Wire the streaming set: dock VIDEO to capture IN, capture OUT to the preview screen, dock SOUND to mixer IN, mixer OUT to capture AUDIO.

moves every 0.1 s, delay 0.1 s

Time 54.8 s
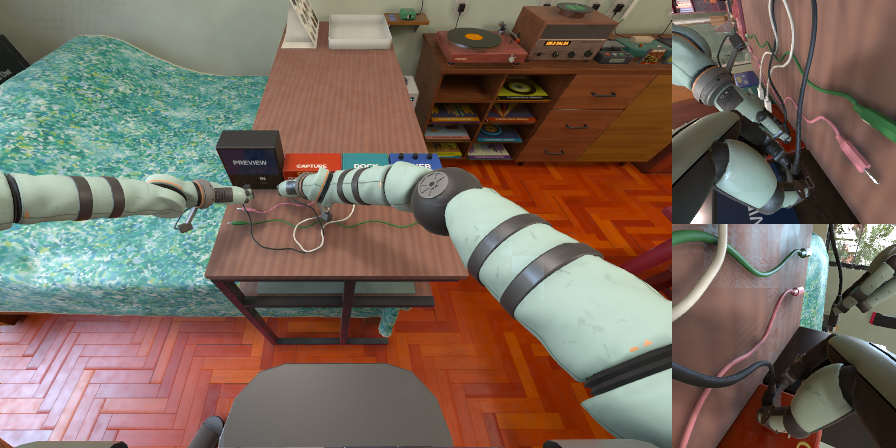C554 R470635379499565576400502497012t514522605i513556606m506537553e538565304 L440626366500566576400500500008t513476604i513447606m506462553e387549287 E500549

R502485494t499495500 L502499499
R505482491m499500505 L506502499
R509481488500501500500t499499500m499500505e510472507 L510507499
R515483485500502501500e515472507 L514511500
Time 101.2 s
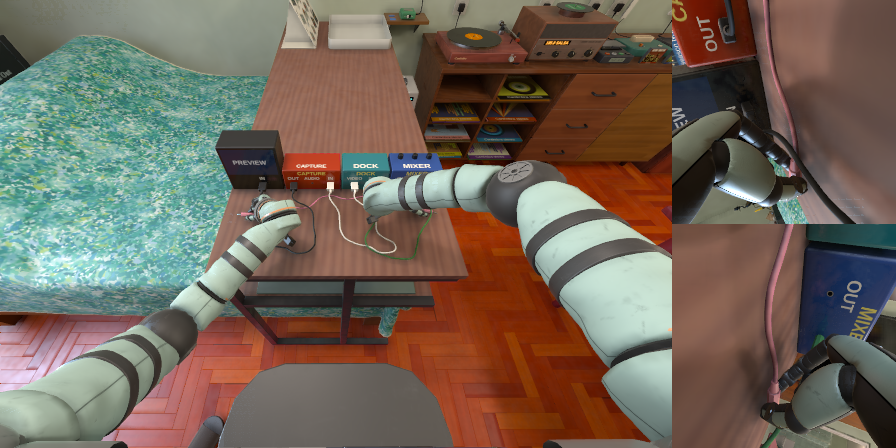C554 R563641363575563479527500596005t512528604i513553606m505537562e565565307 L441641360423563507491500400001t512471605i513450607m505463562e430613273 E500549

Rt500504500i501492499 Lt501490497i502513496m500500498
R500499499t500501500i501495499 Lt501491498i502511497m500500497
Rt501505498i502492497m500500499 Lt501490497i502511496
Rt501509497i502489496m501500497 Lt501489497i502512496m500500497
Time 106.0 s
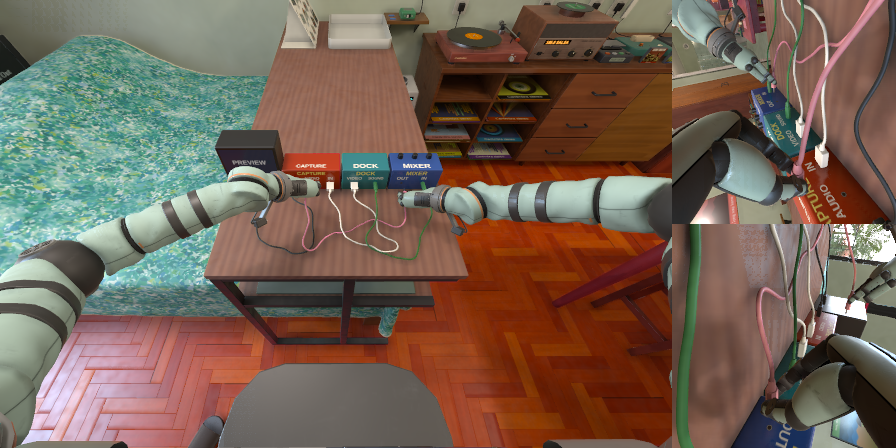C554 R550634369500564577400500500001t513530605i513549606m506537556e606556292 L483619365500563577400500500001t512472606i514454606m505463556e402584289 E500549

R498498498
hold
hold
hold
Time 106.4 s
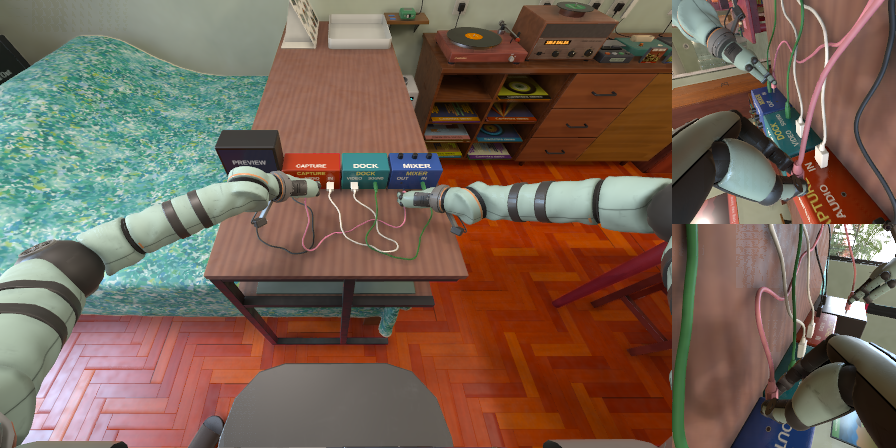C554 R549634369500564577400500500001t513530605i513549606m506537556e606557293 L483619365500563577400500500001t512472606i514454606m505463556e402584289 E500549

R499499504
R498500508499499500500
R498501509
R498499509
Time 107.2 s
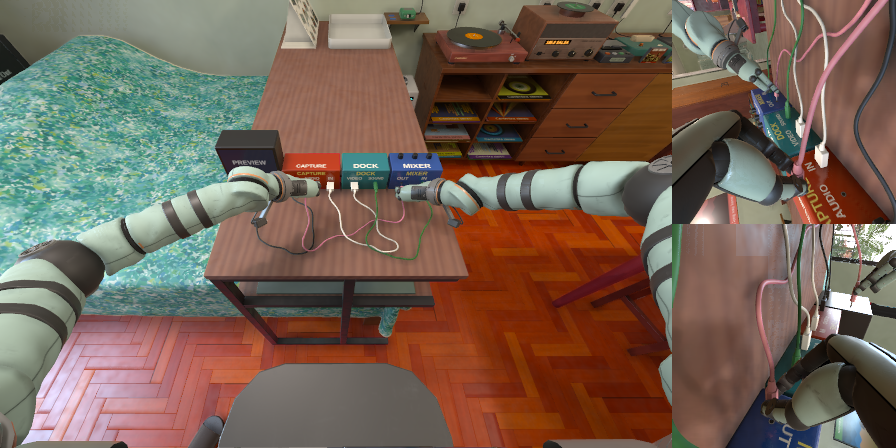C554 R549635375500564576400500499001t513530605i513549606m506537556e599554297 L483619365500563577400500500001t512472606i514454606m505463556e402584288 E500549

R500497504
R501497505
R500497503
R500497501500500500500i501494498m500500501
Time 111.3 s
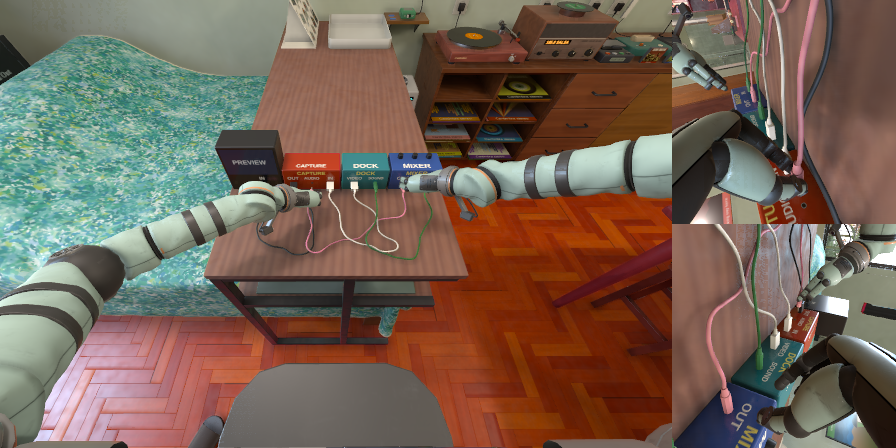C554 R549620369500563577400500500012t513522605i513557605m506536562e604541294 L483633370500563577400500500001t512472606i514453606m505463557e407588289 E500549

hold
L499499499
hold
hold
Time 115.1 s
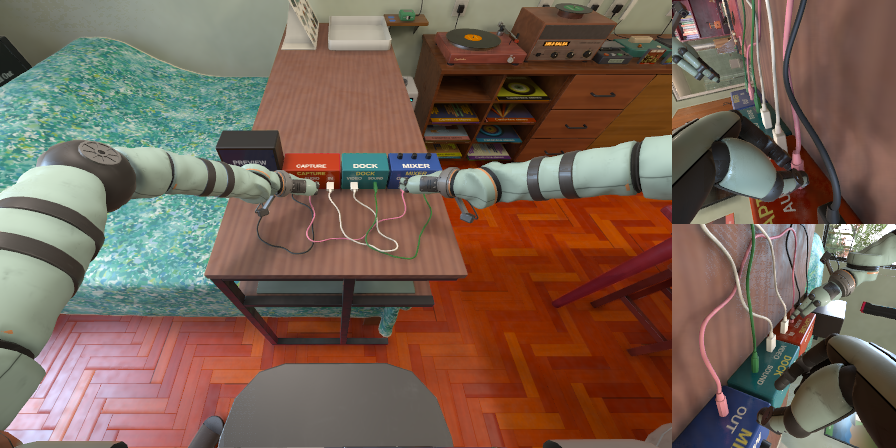C554 R549619369500563578400500500012t513522605i513557605m506537562e605540294 L483634381510563577401500512000t516468605i514451607m505462553e422557308 E500549

L501500497
hold
hold
hold
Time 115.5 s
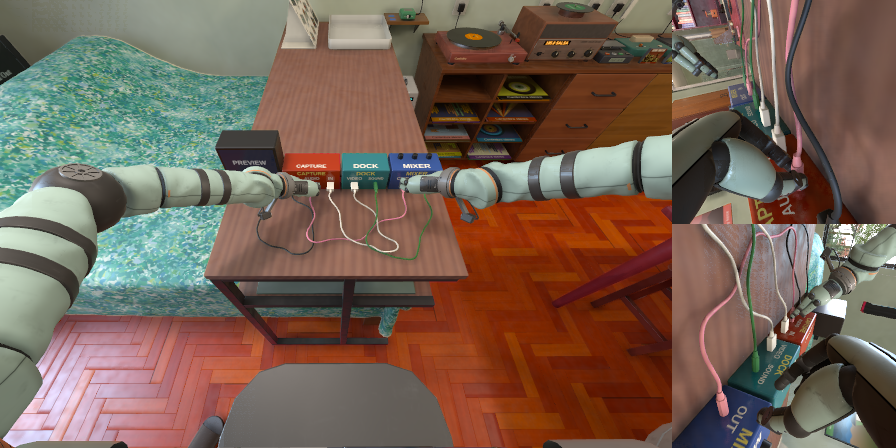C554 R549619368500563577400500500012t513522605i513557605m506537562e606540293 L483634380506563577400500508000t515469605i513452607m505462553e417563304 E500549

R499498497500501500500t500495500i499505500 L500500499t501488496i502513496
R500497494500502500500t500489500i499510500 L500500501t501500500i500499500
R500496492500503501500i500510500 Lt500501500
R501497491500505500500i500507500 L501499500t500502500i500499500
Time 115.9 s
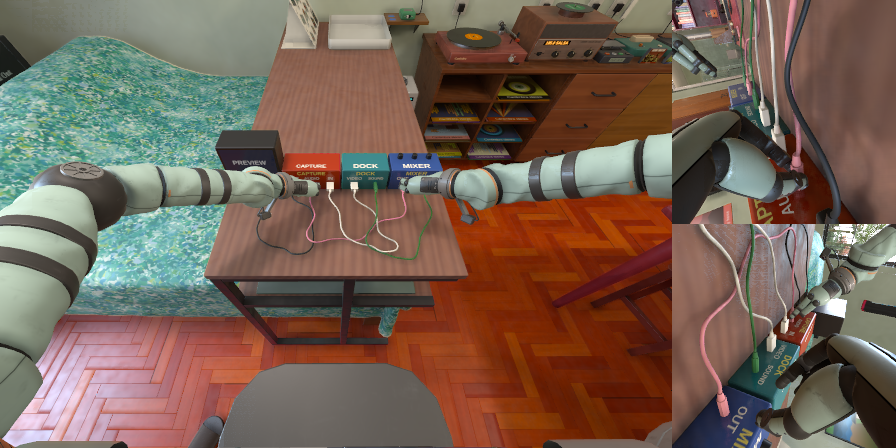C554 R549619367501563578400500502018t513518605i513561606m506537562e605539293 L483634380506563577400500508000t516469605i513451607m505462553e418562305 E500549

R501497489500506500500 Lt499502500i500499500
R502496487500506500500 L500498498t499502500i500498500
R503495485500507500500e500489499 L502492493t498508499i499493498m500501504
R503494483499508500500t500499500e501492497 L503484488t498501499i500500499m500500503e476532482
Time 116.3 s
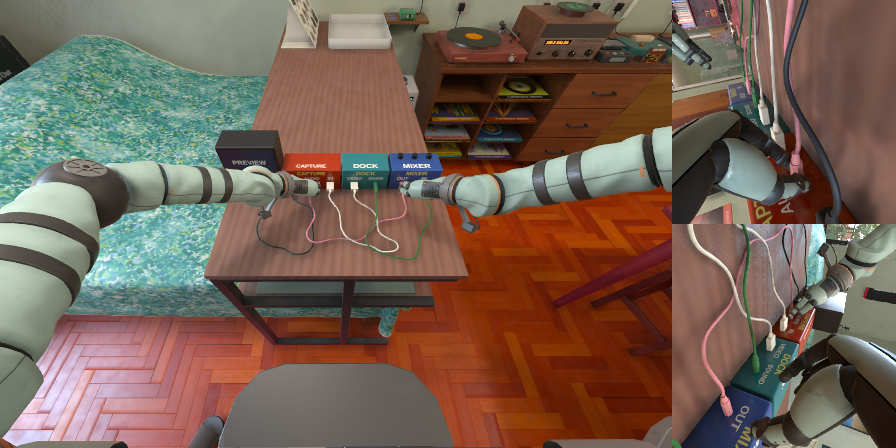C554 R550618362507563577400500510028t513511605i513568606m506537562e604533293 L483634380506563577400500508003t516472605i513449607m505462553e418562305 E500549

R502494481500509500500e503494496 L497479484500498500500t498504499i499497499m500500503e470542474
R502495480500509500500 L490478481500494500500t499507500i500493500m500502504
R503494481500509500500 L486479472500489500500t499513500i500488499m500502504
R504495482499509500500e508502494 L481482464500485500500t499513500i500487500m500501504e486522481
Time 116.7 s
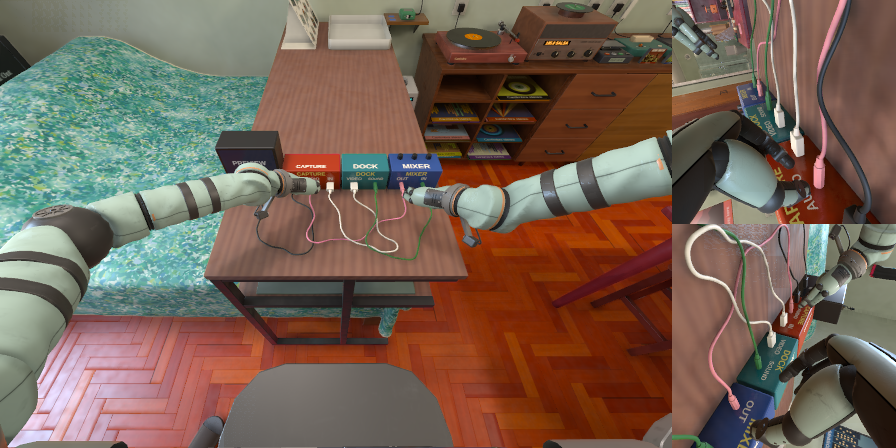C554 R552617355517564575403499523029t513511605i513568606m506537562e606530291 L482627375503564577400500504010t514477604i513445606m505463557e407576295 E500549

R504496483499509499500e511507492 L478481460501482500500m500499504e479534463
R503495484500508500500e509506494 L478481457501482499500t500504500e491529474
R502496486500507500500e505504496 L477483459500482499500e488529466
R502495489500506500500e502501498 L479484462501483499500e493524468
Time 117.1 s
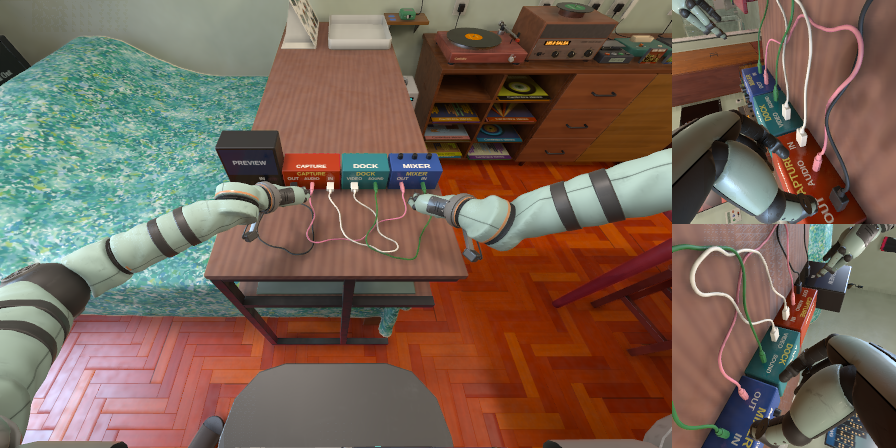C554 R554615347527564572406500535029t513511605i513568606m506537562e609531288 L472619358484564575402499480028t513489605i513432606m505464562e396588281 E500549

R501497490500504500500 L483488468500486500500e496516477
R501498492500503500500 L488490475500489500500
R501498496500502500500 L494494485
L499498495500498500500
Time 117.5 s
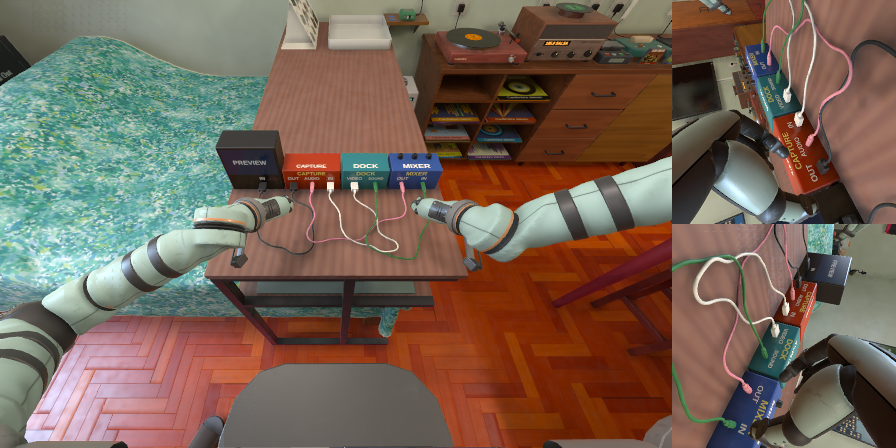C554 R555614344532564570409500542029t513511605i513568606m506537562e611531287 L464614345469564570409500460029t513489605i513432606m505463562e394596270 E500549

hold
hold
hold
R500498498
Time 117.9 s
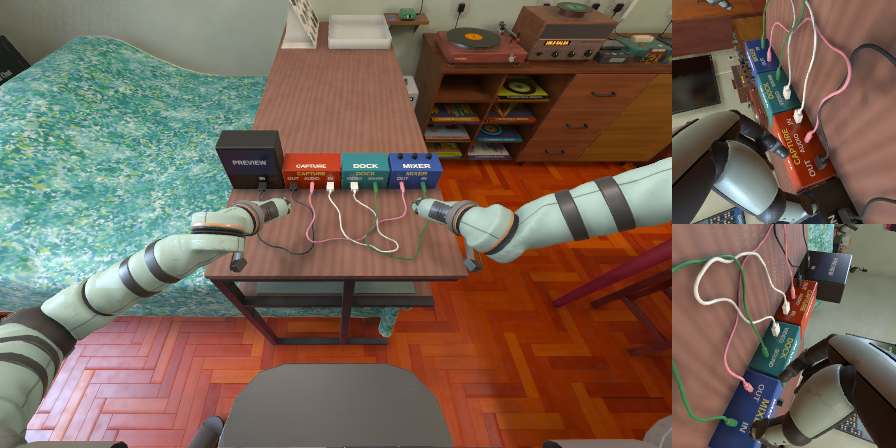C554 R555614343532564569409500542029t513511605i513568606m506537562e610531287 L463614344468564570409500458029t513489605i513432606m505463562e394597269 E500549

L500499498
L501499498
hold
L500499499
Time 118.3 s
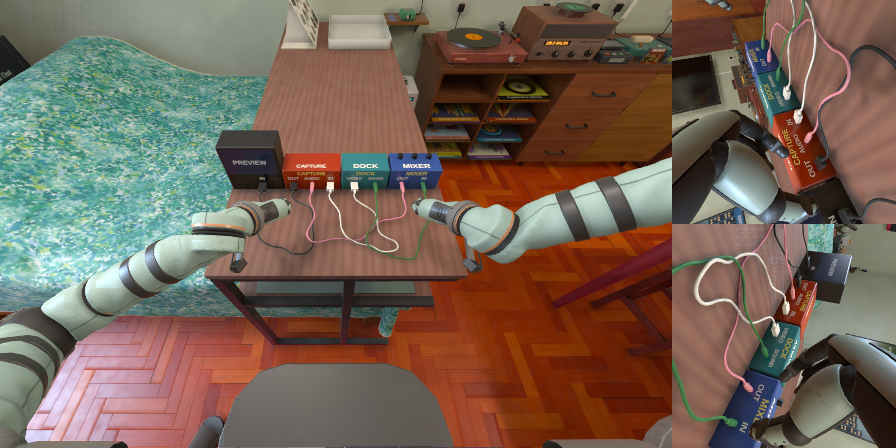C554 R555614343532564569409500542029t513511605i513568606m506537562e611531287 L464614344468564570409500458029t513489605i513432606m505463562e394597269 E500549

hold
hold
hold
hold
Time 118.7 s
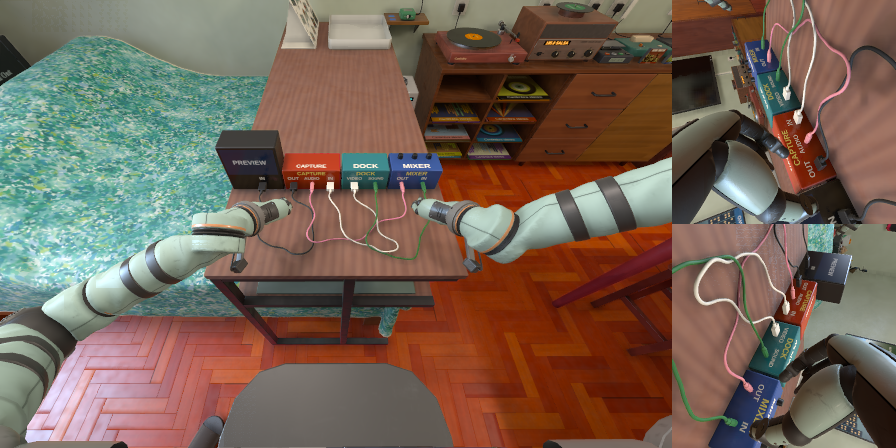C554 R555614343532564569409500542029t513511605i513568606m506537562e611531287 L464614344468564570409500458029t513489605i513432606m505463562e394597269 E500549

hold
hold
hold
hold
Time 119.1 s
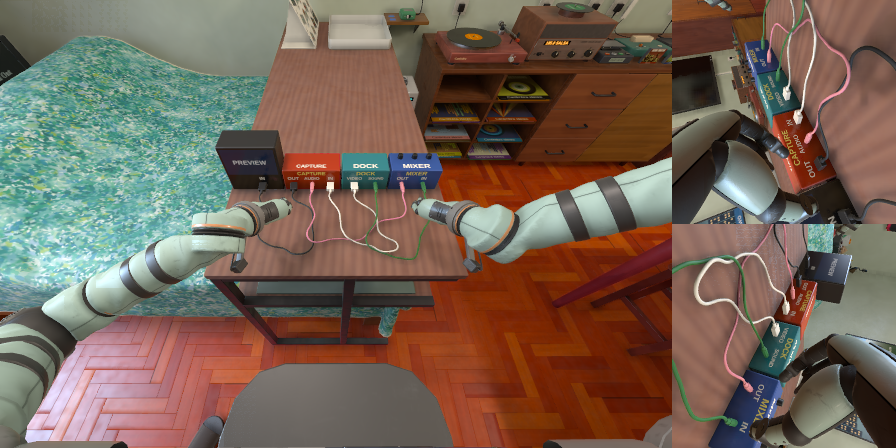C554 R555614343532564569409500542029t513511605i513568606m506537562e611531287 L464614344468564570409500458029t513489605i513432606m505463562e394597269 E500549

done
